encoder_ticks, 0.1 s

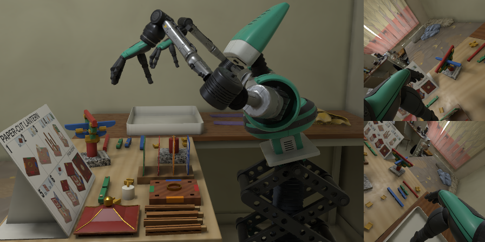R joints 138 71 -79 98 103 -91 8, 501 -307 343, 1 0 -100, 91 42 0, 96, tips 15 -12 123, 21 106 124, 4 106 125, -13 107 122, -28 104 102. L joints 127 54 -71 98 82 -98 42, 553 231 337, 0 0 -100, -100 0 0, 96, tips 15 12 123, 21 -106 124, 4 -106 125, -13 -107 122, -28 -104 102. Torso joints 136. Base. Camera 300 1570 498, 6 -97 -22, -100 -7 0
3615,2853,1144,3169,3220,1012,2144,96,15,-12,123,21,106,124,4,106,125,-13,107,122,-28,104,102,3499,2662,1246,3158,2981,933,2520,96,15,12,123,21,-106,124,4,-106,125,-13,-107,122,-28,-104,102,136,0,0,2048

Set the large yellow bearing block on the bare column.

3613,2844,1141,3164,3217,1013,2146,96,15,-12,123,21,106,124,4,106,125,-13,107,122,-28,104,102,3495,2664,1244,3151,2980,938,2514,96,15,12,123,21,-106,124,4,-106,125,-13,-107,122,-28,-104,102,136,14,10,2048
